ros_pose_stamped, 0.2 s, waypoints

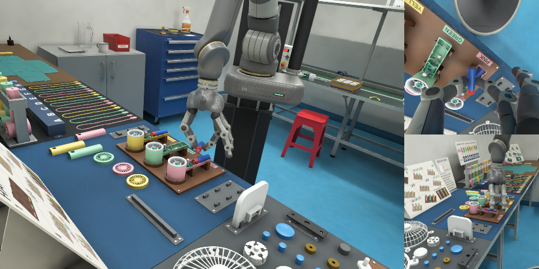R 389 -141 91, 11 2 -99, 2 100 2, 12, tips 0 -19 175, 30 95 176, 0 17 177, -30 95 176. Base. Camera 1206 -52 502, -90 -10 -42, -16 98 12
pose: {position: {x: 0.3890, y: -0.1406, z: 0.0908}, orientation: {x: 0.011, y: 0.998, z: 0.012, w: 0.057}}
gripper: {position: 0.0121}
thumb: {thumb_x: 0.0000, thumb_y: -0.0187, thumb_z: 0.1755}
index: {index_x: 0.0303, index_y: 0.0953, index_z: 0.1756}
middle: {middle_x: 0.0000, middle_y: 0.0167, middle_z: 0.1775}
ring: {ring_x: -0.0303, ring_y: 0.0950, ring_z: 0.1762}
base: {forward: 0.0000, left: 0.0000, turn_left: 0.000}

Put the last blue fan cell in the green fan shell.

pose: {position: {x: 0.3763, y: -0.1608, z: 0.0907}, orientation: {x: 0.085, y: 0.994, z: 0.019, w: 0.065}}
gripper: {position: 0.0005}
thumb: {thumb_x: 0.0000, thumb_y: -0.0087, thumb_z: 0.1717}
index: {index_x: 0.0303, index_y: 0.0954, index_z: 0.1755}
middle: {middle_x: 0.0000, middle_y: 0.0007, middle_z: 0.1714}
ring: {ring_x: -0.0303, ring_y: 0.0951, ring_z: 0.1764}
